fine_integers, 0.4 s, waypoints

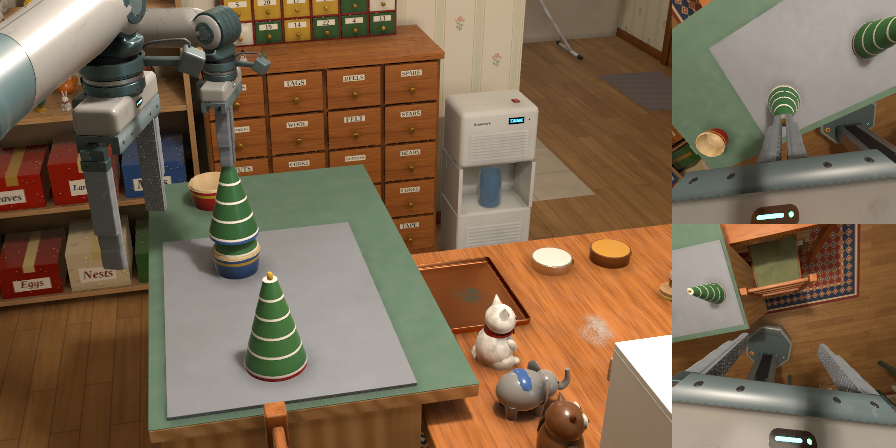R 511 -111 479, 0 0 -100, 0 -100 0, 128. L 422 581 259, -1 0 -100, 0 -100 0, 9. Base. Camera 874 -953 947, -14 87 -47, 99 14 -3
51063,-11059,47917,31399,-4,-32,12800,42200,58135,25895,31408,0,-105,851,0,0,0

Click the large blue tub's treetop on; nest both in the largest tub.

51073,-11068,47907,31388,-5,-52,12800,42158,58145,22031,31406,2,-30,0,-5,-8,-2
